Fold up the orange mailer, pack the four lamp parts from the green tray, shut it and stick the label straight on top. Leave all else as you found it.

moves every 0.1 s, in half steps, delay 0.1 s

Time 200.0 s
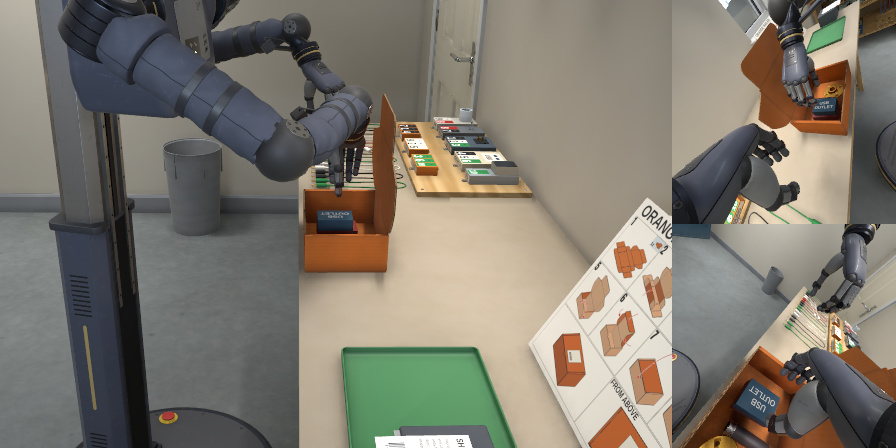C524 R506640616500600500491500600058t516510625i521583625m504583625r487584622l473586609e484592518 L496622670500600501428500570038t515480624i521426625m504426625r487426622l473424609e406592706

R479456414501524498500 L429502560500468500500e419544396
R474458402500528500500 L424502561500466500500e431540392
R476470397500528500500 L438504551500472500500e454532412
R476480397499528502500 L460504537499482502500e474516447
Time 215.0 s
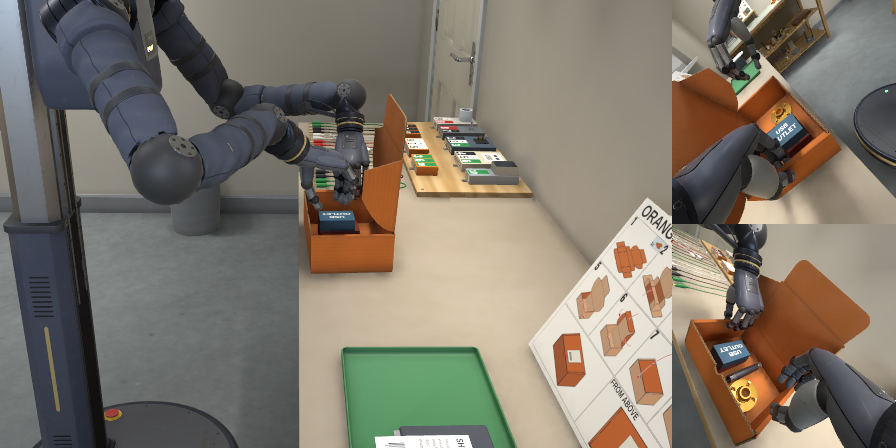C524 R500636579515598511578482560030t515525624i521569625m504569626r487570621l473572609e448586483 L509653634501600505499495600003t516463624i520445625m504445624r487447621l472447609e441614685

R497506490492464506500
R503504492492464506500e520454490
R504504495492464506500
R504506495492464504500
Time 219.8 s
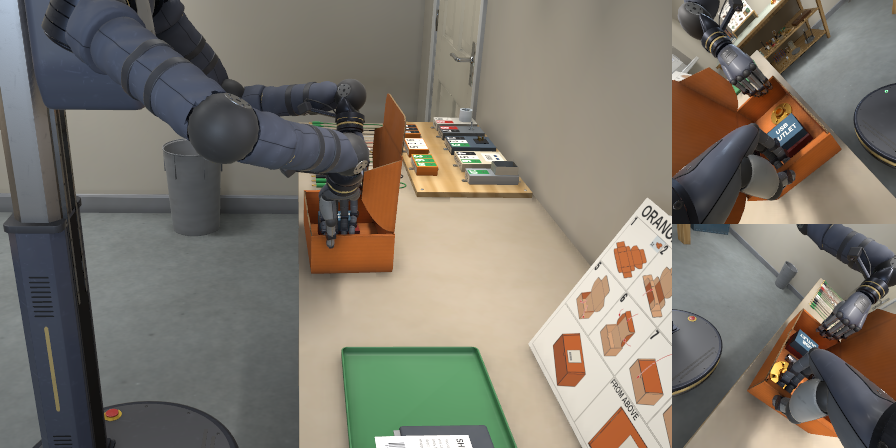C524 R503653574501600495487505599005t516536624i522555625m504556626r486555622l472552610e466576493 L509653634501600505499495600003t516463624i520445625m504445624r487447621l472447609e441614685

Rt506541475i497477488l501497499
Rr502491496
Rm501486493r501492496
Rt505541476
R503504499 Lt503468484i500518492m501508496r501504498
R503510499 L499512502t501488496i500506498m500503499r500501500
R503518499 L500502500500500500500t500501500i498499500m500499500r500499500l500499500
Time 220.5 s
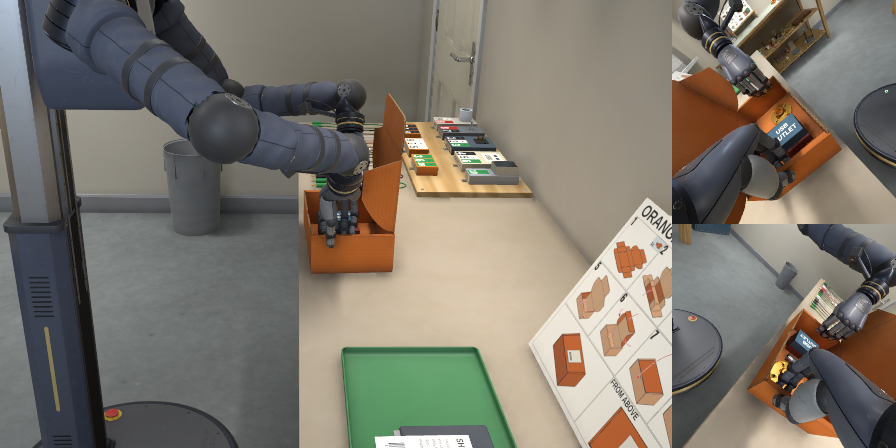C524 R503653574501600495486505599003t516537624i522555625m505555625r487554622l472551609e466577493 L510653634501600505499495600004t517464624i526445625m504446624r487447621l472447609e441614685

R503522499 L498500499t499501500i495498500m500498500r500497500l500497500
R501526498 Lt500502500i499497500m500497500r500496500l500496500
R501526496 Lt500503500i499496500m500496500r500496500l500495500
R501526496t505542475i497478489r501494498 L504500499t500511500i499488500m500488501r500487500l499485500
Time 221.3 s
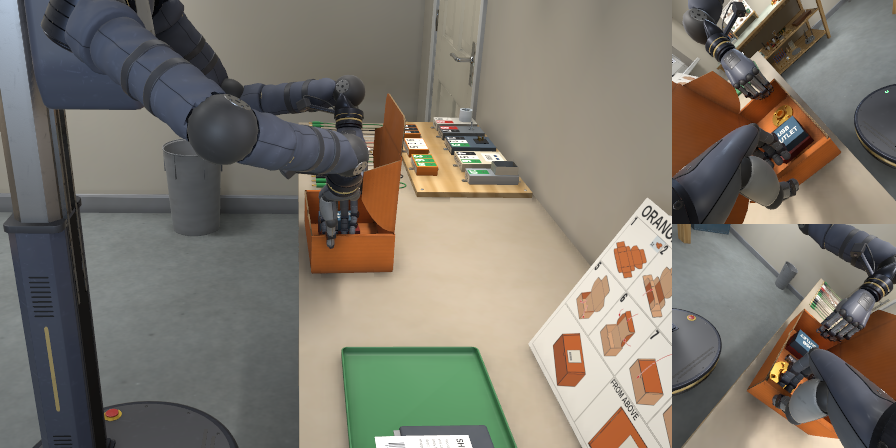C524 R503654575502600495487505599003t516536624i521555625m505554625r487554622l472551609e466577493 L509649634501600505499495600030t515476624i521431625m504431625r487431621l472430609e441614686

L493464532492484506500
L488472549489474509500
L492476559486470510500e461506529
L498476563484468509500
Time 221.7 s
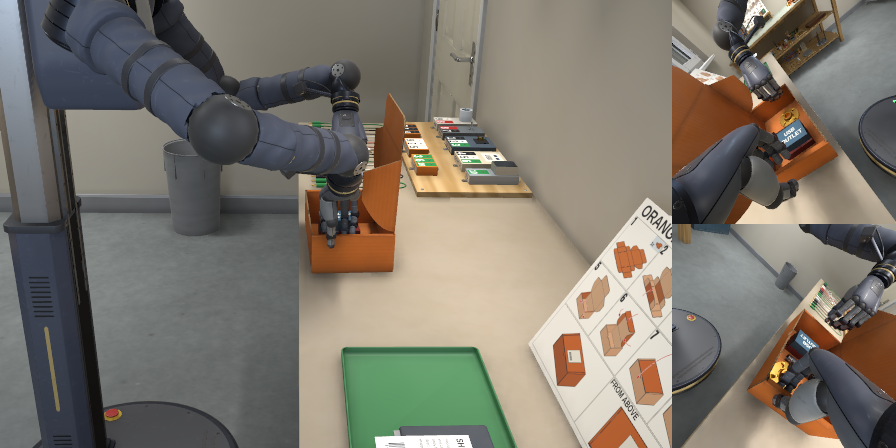C524 R503654575502600496486505599003t516536624i521555625m505554625r487553622l472551609e466577493 L507642641498600499488500599030t515476624i521431625m504431625r487430621l473429610e437613691

L506478563484468509500
L512478563486468510500
L518480559485468512500
L522484554483468511500
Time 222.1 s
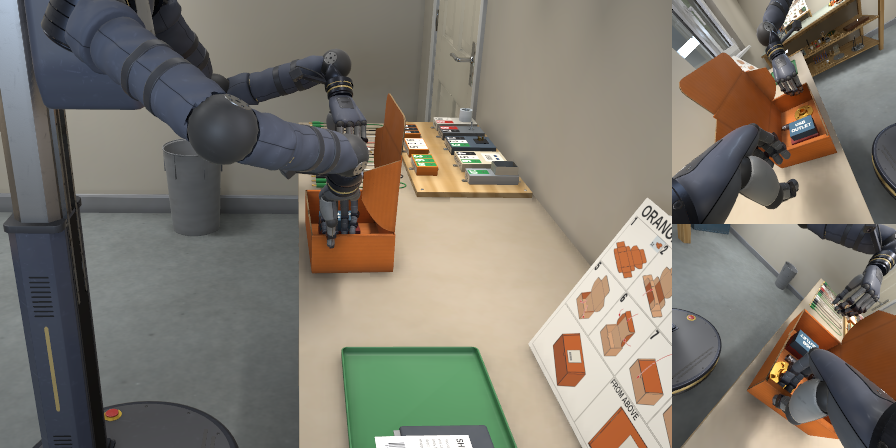C524 R503654575502600496487505599003t516536624i521555625m505554625r487553622l472551609e466577493 L506637654493599486464510593030t515476624i521431625m504431625r487430621l473429610e431613697

L534490541486468510500
L545498528487468508500
L556506517486468510500
L563512509486468510500
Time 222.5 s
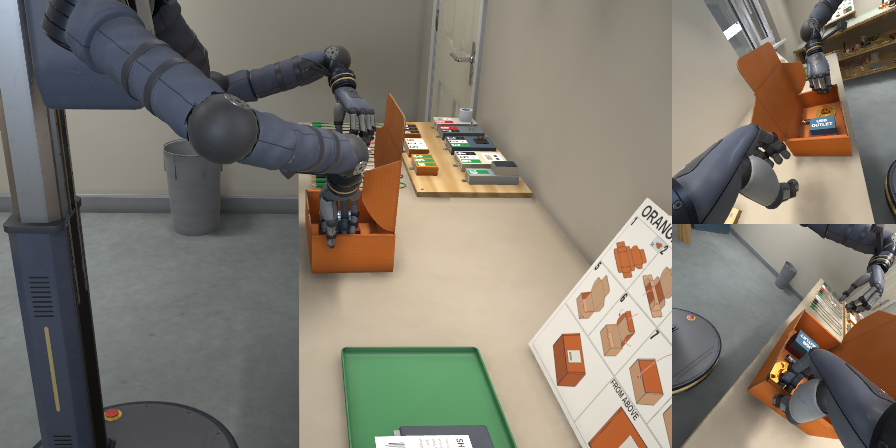C524 R503654575502600495487505599003t516536624i521555625m505554625r487553622l472551609e466577493 L514634663491595471439518577030t515476624i521431625m504431625r487430621l473429610e432613697

L558510499489472509500
L547508487490478505500
L536508470495488502500
L528506457
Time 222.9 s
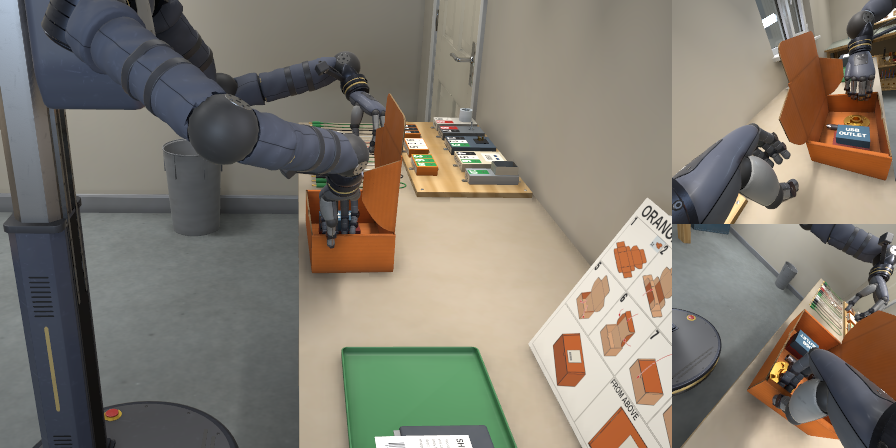C524 R503654575502600495487505599003t516536624i521555625m505554625r487553622l472551609e466577493 L523635663492592462426520564030t515476624i521431625m504431625r487430621l473429610e435613694

L520504460
L514504471
L508502484
hold
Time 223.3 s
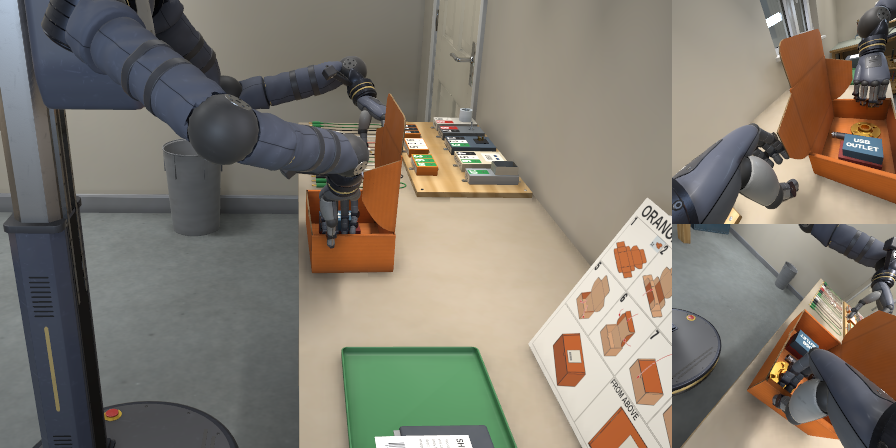C524 R503654575502600496487505599003t516536624i521555625m505554625r487553622l472551609e466577493 L527636654492592461425520563030t515476624i521431625m504431625r487430621l473429610e439613689

hold
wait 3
L506504500
L509506499
hold
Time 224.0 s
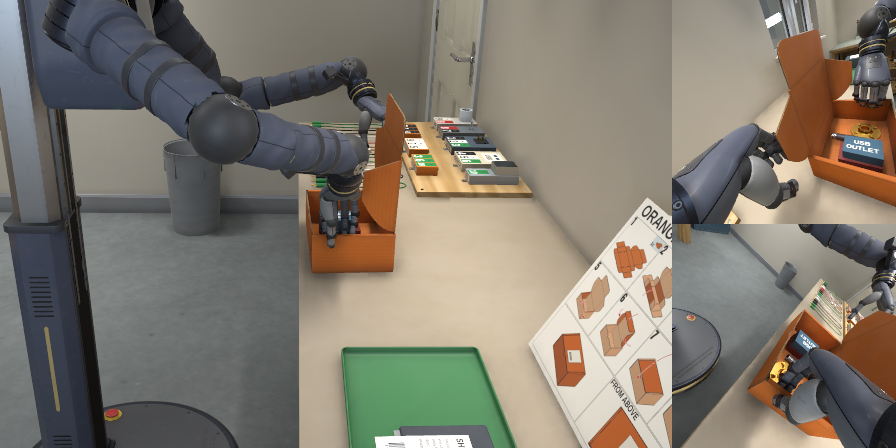C524 R503654575502600496487505599003t516536624i521555625m505554625r487553622l472551609e466577493 L527636654492592461425520563030t515476624i521431625m504431625r487430621l473429610e439613689

hold
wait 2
L503504499499498502500
L486502493501494503500
L467500486502488505500
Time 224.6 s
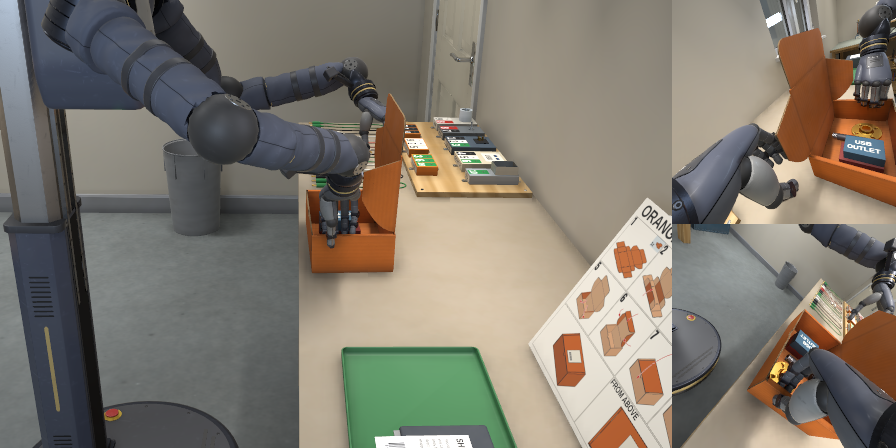C524 R503654575502600496487505599003t516536624i521555625m505554625r487553622l472551609e466577493 L527636654492592461424520562030t515476624i521431625m504431625r487430621l473429610e437614689

L453500482504478508500e442528497
L449502476505468510500
L454502467501464511500
L464502462497464508500
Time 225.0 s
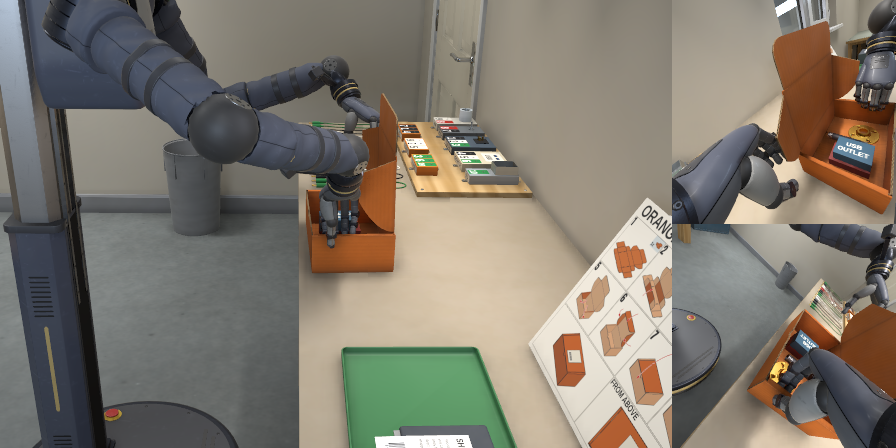C524 R503654575502600495487505599003t516536624i521555625m505554625r487553622l472551609e466577493 L518636651494592462414514550031t515476624i521430626m504431625r487430621l473429610e427619689

L476500458496464507500i501502500
L484500454494464504500
L492500451494466500500i501502500
L499498449495466496500
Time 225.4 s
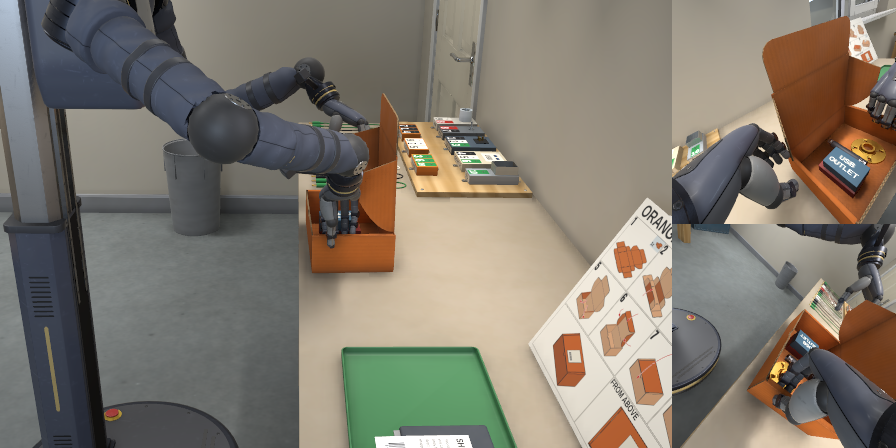C524 R503654575502600495487505599003t516536624i521555625m505554625r487553622l472551609e466577493 L512635642502591459403512521031t515476624i521431626m504431625r487430621l473429610e414626679

L507498449500464494500e476518447
L513498450503464491500e483510464
L519500450505466487500e491506470
L526502450508466488500e502506465
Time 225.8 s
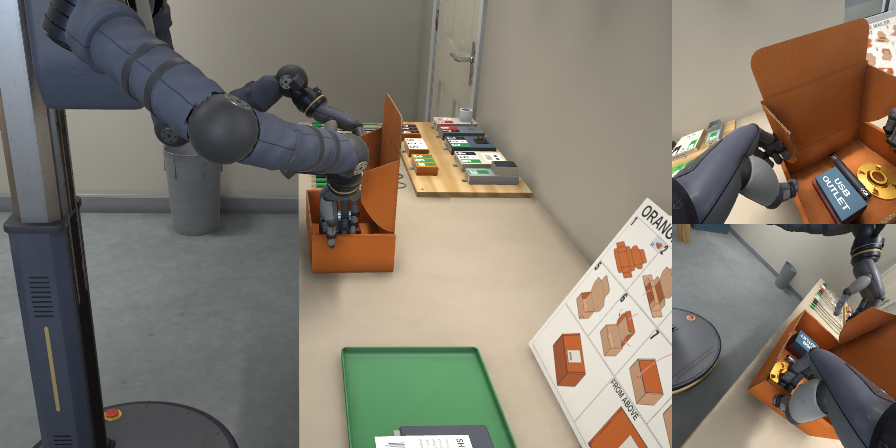C524 R503654575502600496487505599003t516536624i521555625m505554625r487553622l472551609e466577493 L512635633516591461401516497030t515476624i521433625m504431625r487430621l473429610e411628672

L531504453515472488500i501498500e516504461
L537506460524478487500e527500465
L539508467530482487500e540496482
L539508473531486490500i500498500e552492497
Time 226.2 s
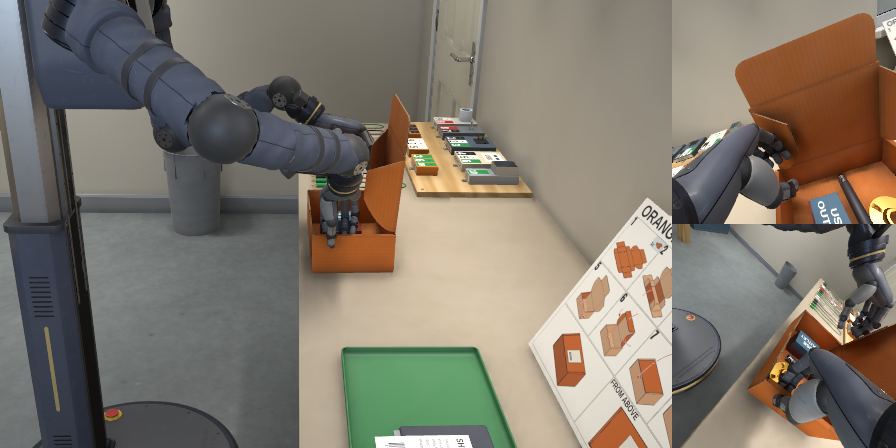C524 R503654575502600496487505599003t516537624i521555625m505554625r487553622l472551609e466577494 L519635624534592479407529478030t515476624i521432625m504431625r487430621l473429610e415629664

L544510483526490492500i500497500e557488507
L548512491518494496500e556484511
L542512495513496498500e545484509
L533510497509498499500i500499500e534488505
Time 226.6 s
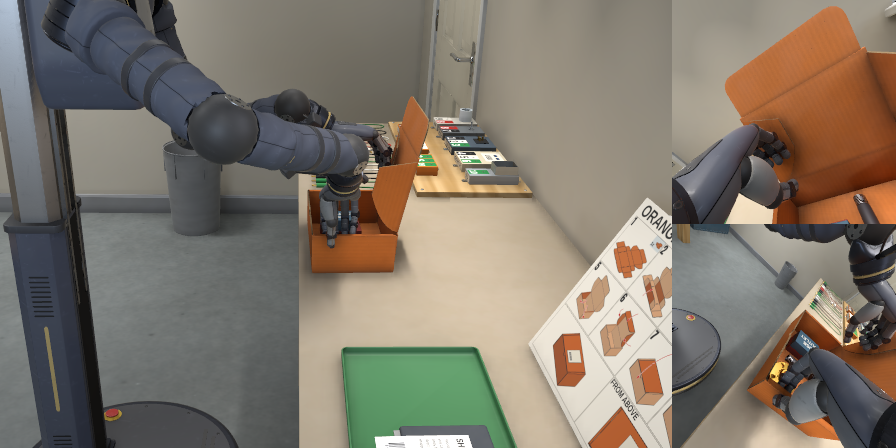C524 R503654575502600496487505599003t516537624i521555625m505554625r487553622l472550609e466577494 L528636622540592497410538477030t515476624i521431625m504432625r487430621l473429610e426626665

L521508501
Li500497501m500498500
hold
L503506499i500495502
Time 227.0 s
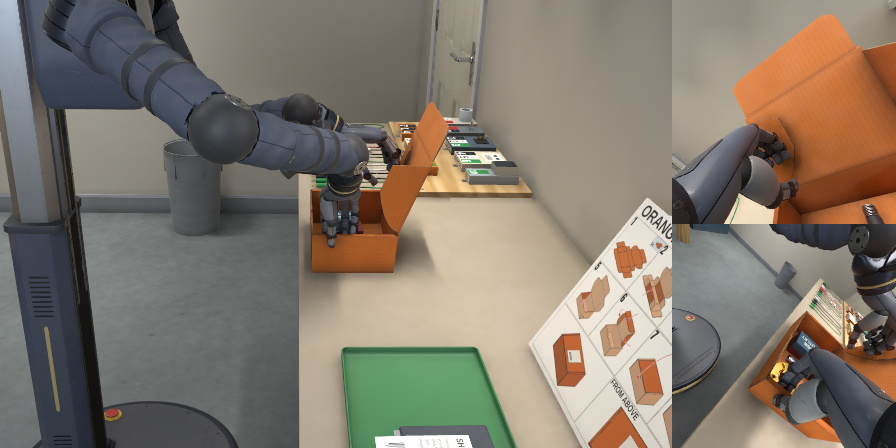C524 R503654575502600496487505599003t516537624i521555625m505554625r487553622l472550609e466577494 L530637622541591500411540478029t515476624i521433624m504431625r487430621l473429610e428625666

L485502501497500503500m501498501e495498520
L465498503496502505500i500495501e489498538
L448494510498504506500m500500501e477500543
L434488513499508508500m500501500e465504539
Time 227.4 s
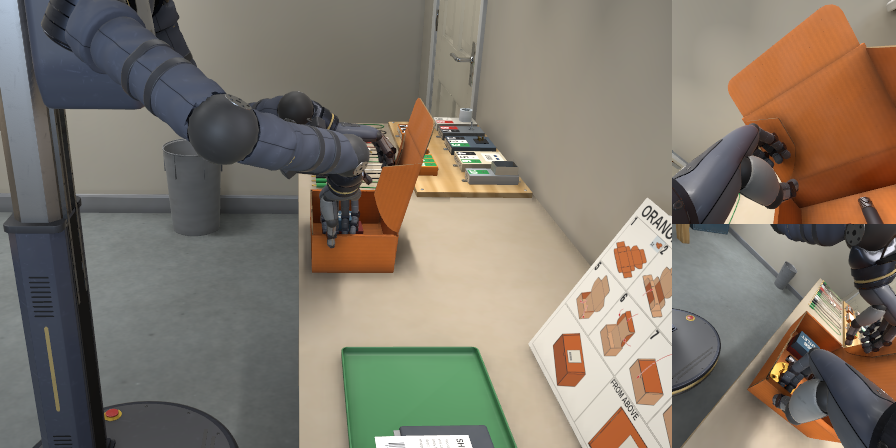C524 R503654575502600496487504599003t516537624i521555625m505554625r487553622l472550609e466577493 L525636622540592498410538478032t515476624i521430626m505429626r487430621l473429610e426625672

L423480516502510513500e464502538
L418472516505512516500m500501499e468498538
L433468511505512516500i500501500e482496528
L452466505504510514500i500502500e500496513
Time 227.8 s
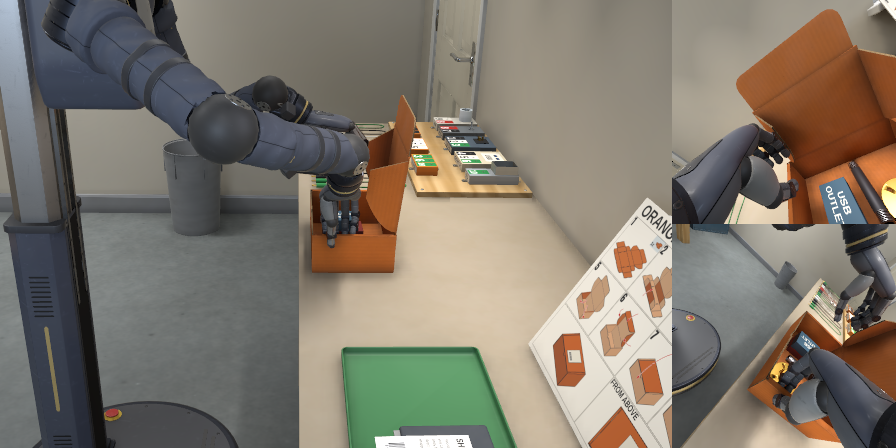C524 R503654575502600496487505599003t516537624i521555625m505554625r487553622l472550609e466577493 L510632625533594497407532484032t515476624i521428626m504431625r487430621l473429610e420625678

L475458493504510512500
L493446483504510512500i500502499
L506426470504510514500
L512414464505512516500e605468458
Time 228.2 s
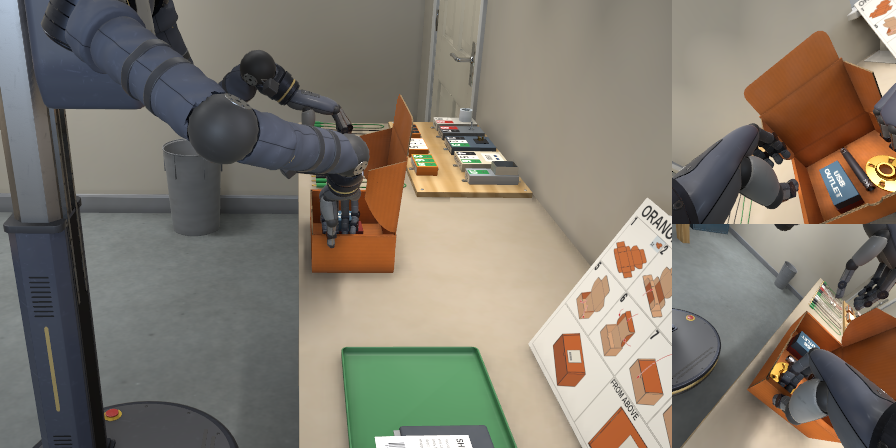C524 R503654575502600496487505599003t516537624i521555625m505554625r487553622l472550609e466577494 L502622625524597498403524492031t515476624i521430626m504431625r487430621l473429610e424624677

L514424467506512515500e612452481
L513444475505508510500e591448500
L508470488502504507500e550468502
Le516488501
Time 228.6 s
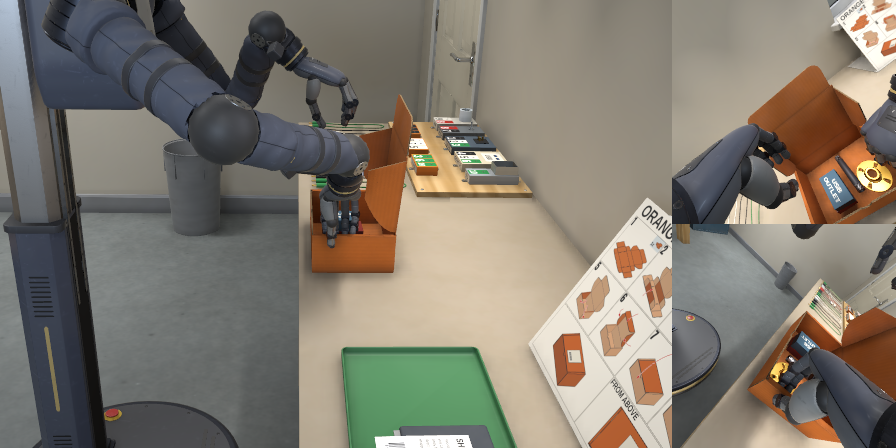C524 R503654575502600496487504599003t516537624i521555625m505554625r487553622l472550609e466577493 L503606618515599500401515500030t515476624i521431625m504431625r487430621l473429610e446615672

L503502499
hold
L505502498
hold
hold
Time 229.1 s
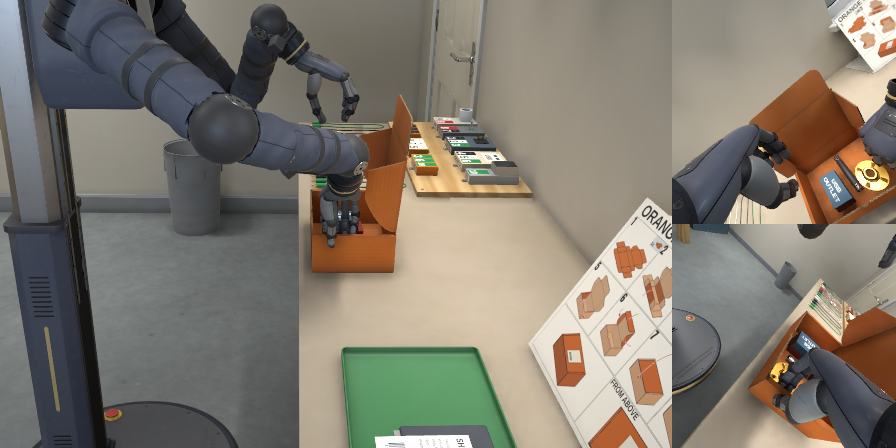C524 R503654575502600496487505599003t516537624i521555625m505554625r487553622l472550609e466577494 L503605618514599500401514500030t515476624i521431625m504431625r487430621l473429610e448614672

L507502498
hold
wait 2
Le509490516
Le526468541
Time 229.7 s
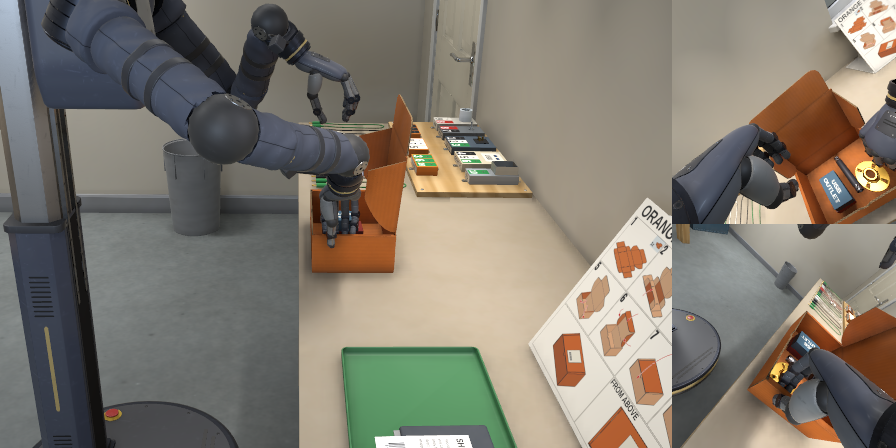C524 R503654575502600496487505599003t516537624i521555625m505554625r487553622l472550609e466577494 L504604618514599500401514500030t515476624i521431625m504431625r487430621l473429610e448614672

L505500498e539450558
Le541440560
L504502499e538438555
Le536434550
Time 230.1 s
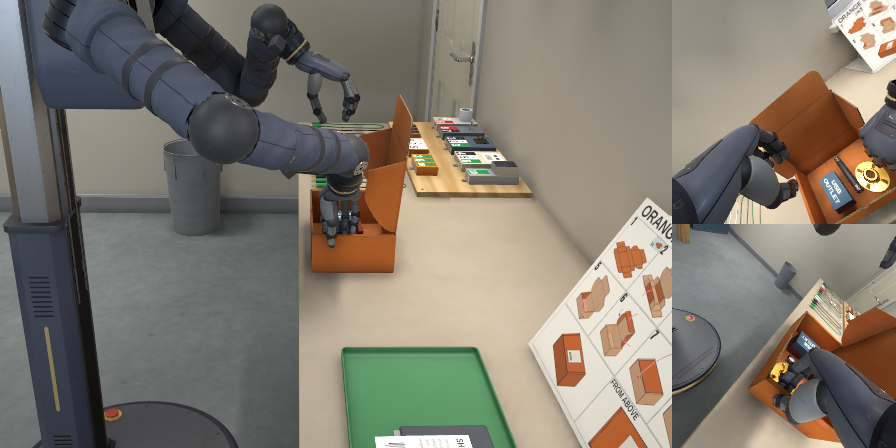C524 R503654575502600496487505599003t516537624i521555625m505554625r487553622l472550609e466577494 L504604617514599500401514500030t515476624i521431625m504431625r487430621l473429610e457601685

Le535430546
Le529434538
Le517456523
hold
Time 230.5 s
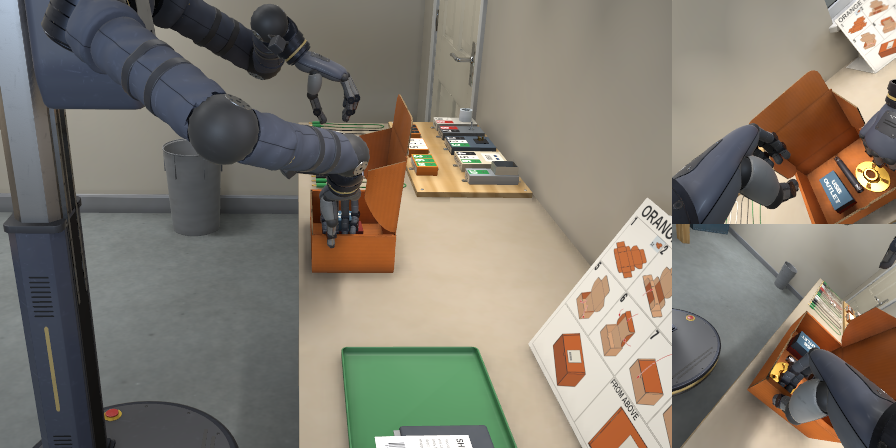C524 R503654575502600496487505599003t516537624i521555625m505554625r487553622l472550609e466577493 L503605617514599500401514500030t515476624i521431625m504431625r487430621l473429610e462590692

L504502499
hold
hold
L524478487501504509500t500506500i500493500m500493500r500493500l500493500
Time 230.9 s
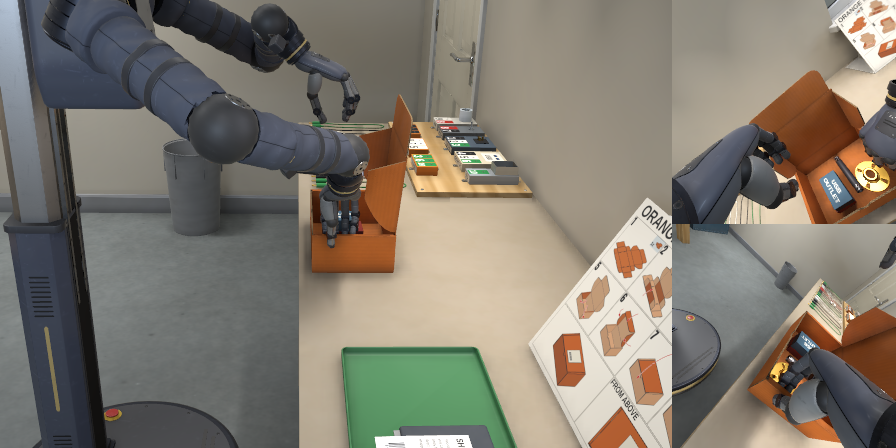C524 R503654575502600496487505599003t516537624i521555625m505554625r487553622l472550609e466577494 L503604617514599500401514500030t515476624i521431625m504431625r487430621l473429610e463588693

L543452473502508520500t500515500i500485500m500485500r500486500l500485500
L559438459502512526500t500516500i500484500m500484500r500485500l500486500
L567440451503514528500r500489500
L575448448503514528500l500496499
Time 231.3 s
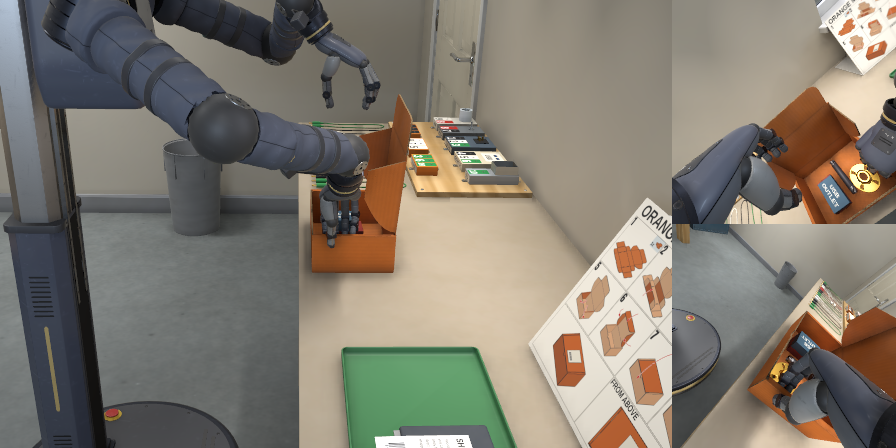C524 R503654575502600496487505599003t516537624i521555625m505554625r487553622l472550609e466577494 L512594611499600501400499507060t515490624i521416625m504416625r487416622l472414610e470582686

L580460447501514528500e545432431
L585476451501510522500e538412450
L590490459502506513500e528418455
L600502469
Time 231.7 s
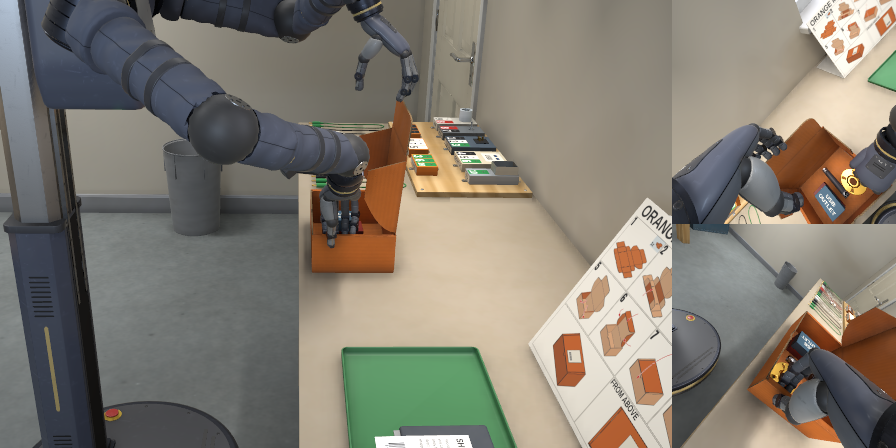C524 R503654575502600496487505599003t516537624i521555625m505554625r487553622l472550609e466577493 L528586601481598503403480516065t515493624i521414625m504414625r487413622l472411609e480566672

L602510474
L592516479
L576522482
L557534488e503486461
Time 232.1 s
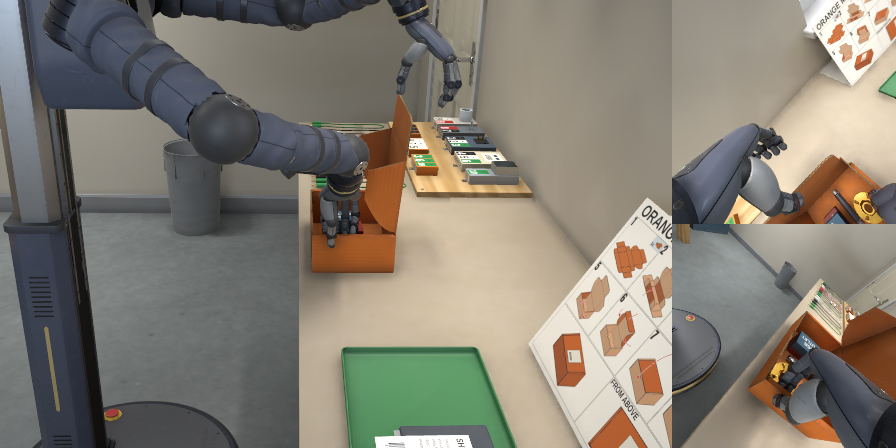C524 R503654575502600496487505599003t516537624i521555625m505554625r487553622l472550609e466577494 L546587595479598504404478517065t515493624i521414625m504413625r487413622l472411609e483557658

L541544493e500490481
L526558498e501498496
L515564501e498514506
L510550501e498516506
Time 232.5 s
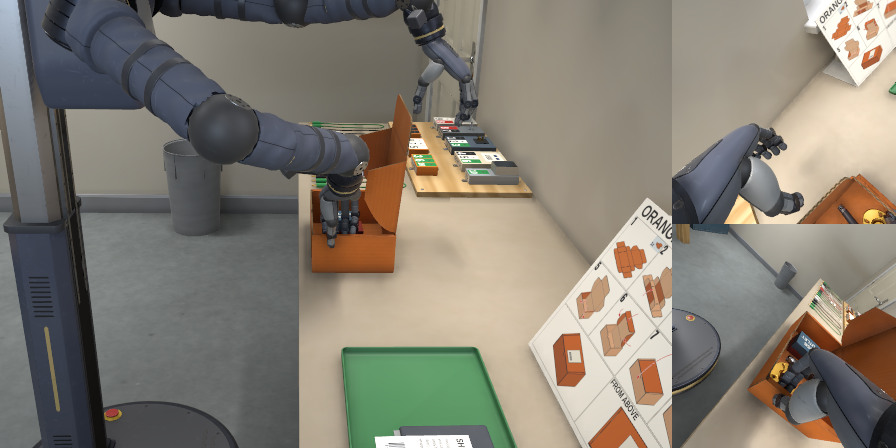C524 R503654575502600496487504599003t516537624i521555625m505554625r487553622l472550609e466577493 L553599594480598504404479516065t515493624i521414625m504413625r487413622l472411609e483556653

L506530500e500514500
L504514499e499508502
hold
L504504499
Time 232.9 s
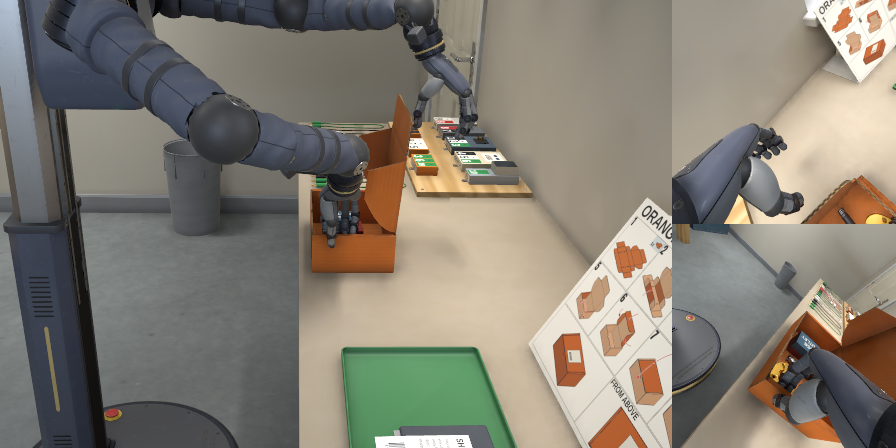C524 R503654575502600496487504599003t516537624i521555625m505554625r487553622l472550609e466577493 L553602594480598503403480516065t515493624i521414625m504413625r487413622l472411609e483558653

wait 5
L504504499
hold
hold
hold
L482500498
L456496498
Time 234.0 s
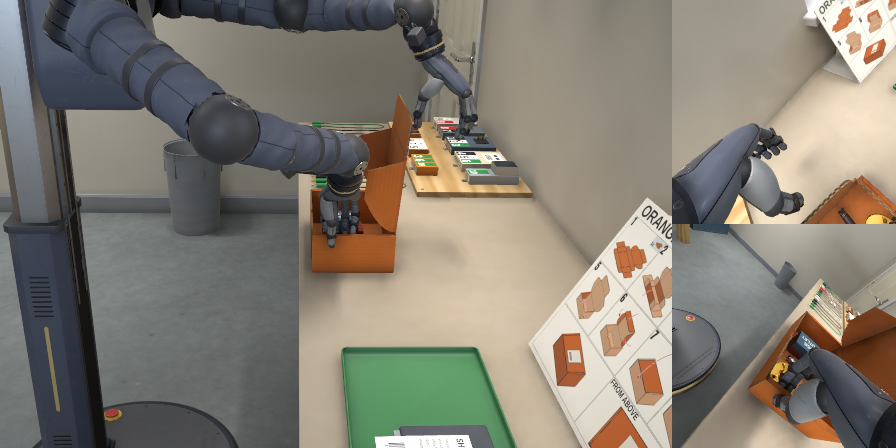C524 R503654575502600496487504599003t516537624i521555625m505554625r487553622l472550609e466577493 L553602594480598503403480516065t515493624i521414625m504413625r487413622l472411609e483558653

L448498499
L448502499
L451508496
L455510495
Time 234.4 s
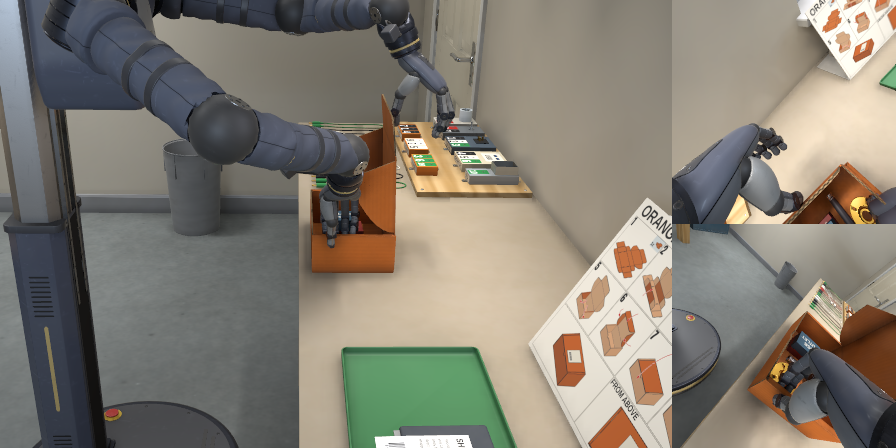C524 R503654575502600496487505599003t516537624i521555625m505554625r487553622l472550609e466577493 L541602594481598503403480516062t515490624i521414625m504413625r487413622l472411609e483561662

L472510497t501504500
Lt502508500
Lt502512500
Lt502514500
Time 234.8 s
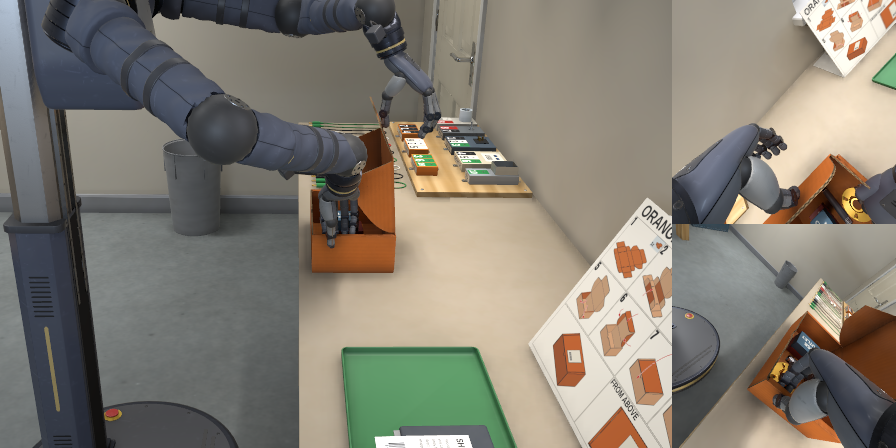C524 R503654575504600496487505599003t516537624i521555625m505554625r487553622l473550609e466577493 L536602593480598503403480516056t514485624i521414625m504413625r487413622l472411609e482562665

Lt503515500
Lt503516500
Lt503517499
Lt503518499
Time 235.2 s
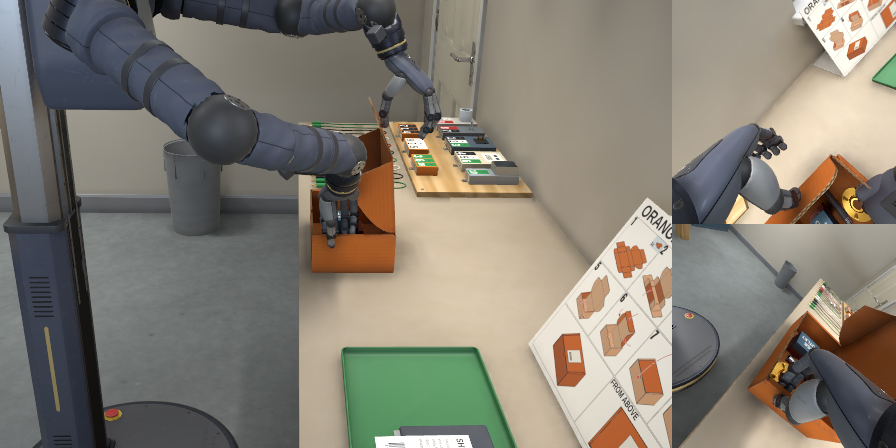C524 R503654575504600496487505599003t516537624i521555625m505554625r487553622l473550609e466577493 L536602593480598504403480516059t514487624i521414625m504413625r487413622l472411609e482562665

Lt504518499
Lt504517499
Lt504516499
hold
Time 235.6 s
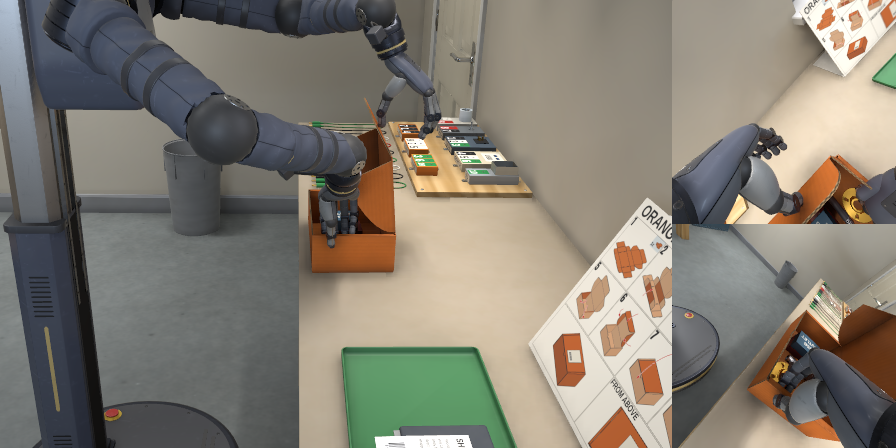C524 R503654575504600496487505599003t516537624i521555625m505554625r487553622l473550609e466577493 L536602593480598504403480516065t515494624i521414625m504413625r487413622l472411609e482562665

hold
hold
hold
Lt502510498
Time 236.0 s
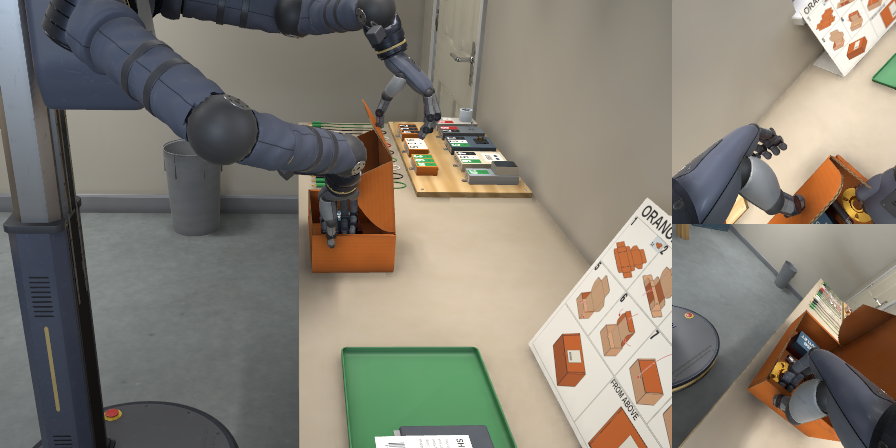C524 R503654575504600496487505599003t516537624i521555625m505554625r487553622l473550609e466577493 L536602593480598504403480516068t516496625i521414625m504413625r487413622l472411609e482562665

hold
L501506498t502508498
L486512497t502506499
L467520497499498497500t502505499e494512523
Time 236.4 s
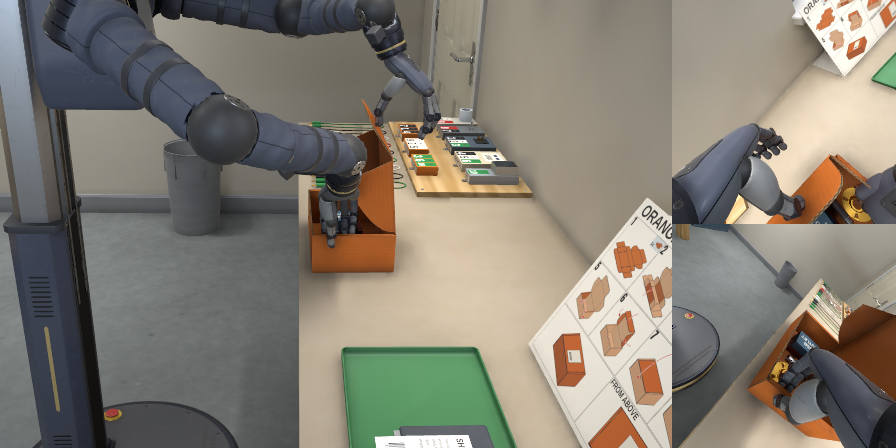C524 R503654575504600496487505599003t516537624i521555625m505554625r487553622l473550609e466577493 L535603593480598503403480516067t515495623i521414625m504413625r487413622l472411609e482563666

L461534497499498496500t502505499e492520525
L465544498499498497500t503505499e491526520
L476544496
L491534497500500500500
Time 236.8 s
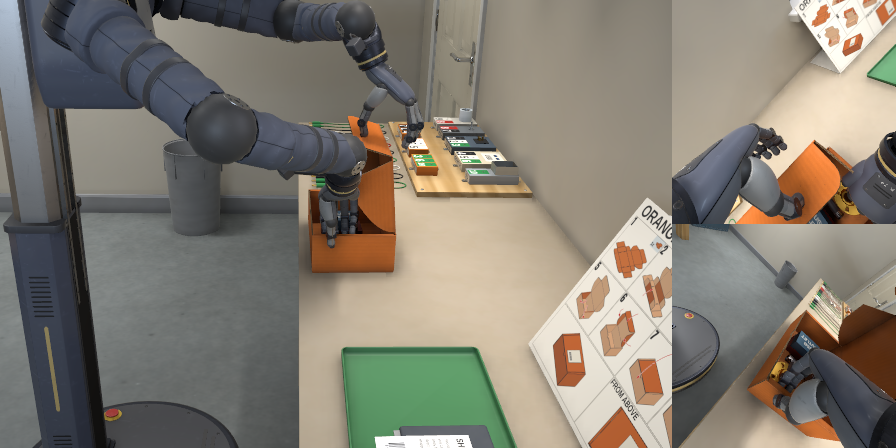C524 R503654575504600496487505599003t516537624i521555625m505554625r487553622l473550609e466577493 L528608593483598502403482515067t517495623i521414625m504413625r487413622l472411609e481566669

L499524497t501503500
Lt500501500
hold
Lt499499500
